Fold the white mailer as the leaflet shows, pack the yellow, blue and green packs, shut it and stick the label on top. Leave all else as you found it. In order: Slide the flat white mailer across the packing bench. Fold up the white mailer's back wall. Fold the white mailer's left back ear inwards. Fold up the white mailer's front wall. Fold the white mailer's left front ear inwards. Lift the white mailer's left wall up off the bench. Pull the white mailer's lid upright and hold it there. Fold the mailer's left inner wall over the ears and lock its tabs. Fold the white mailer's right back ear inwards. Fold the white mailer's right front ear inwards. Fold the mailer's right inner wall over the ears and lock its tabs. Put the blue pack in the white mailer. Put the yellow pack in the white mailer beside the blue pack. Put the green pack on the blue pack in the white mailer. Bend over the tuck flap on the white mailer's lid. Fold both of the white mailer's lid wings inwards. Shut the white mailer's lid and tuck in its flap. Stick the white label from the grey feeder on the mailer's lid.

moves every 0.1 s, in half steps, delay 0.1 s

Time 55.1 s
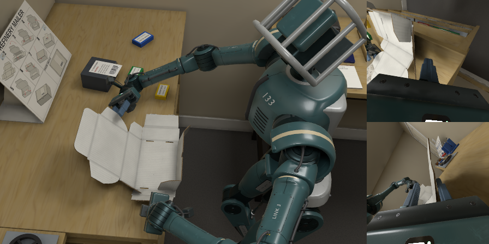C546 R448769515479487403425565507042e528745574 L484781432481579558483555419000e547710354

R501500483500494500500
R500500500
R499500502500500500460
R500500500500500500460
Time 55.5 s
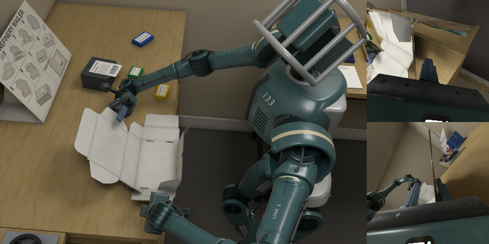C546 R448769509486487402424565502042e524745567 L484781432481579558483555419000e547710354

R500500500500500500460
hold
hold
hold
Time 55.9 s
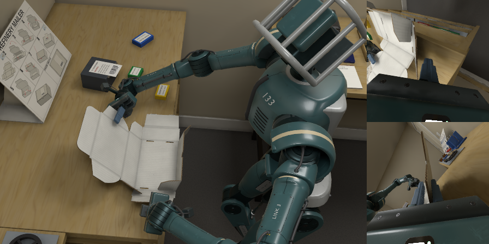C546 R448769509486487402424565502013e524745567 L484781432481579558483555419000e547710354

hold
hold
hold
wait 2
L503474523
